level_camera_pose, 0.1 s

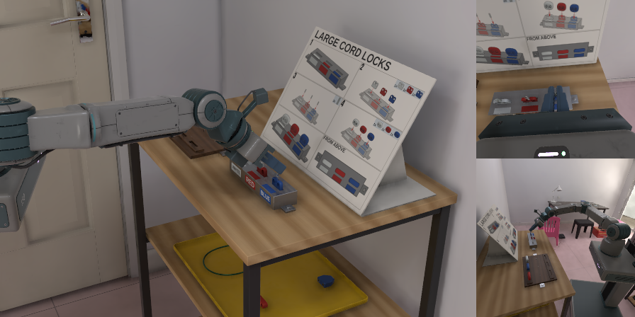R 76 630 1234, 64 70 32, 45 0 -89, 5. Camera 1559, 0 44 90, 100 1 0
R519657559564570532545500411005

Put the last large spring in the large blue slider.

R519658558564570532545500411000
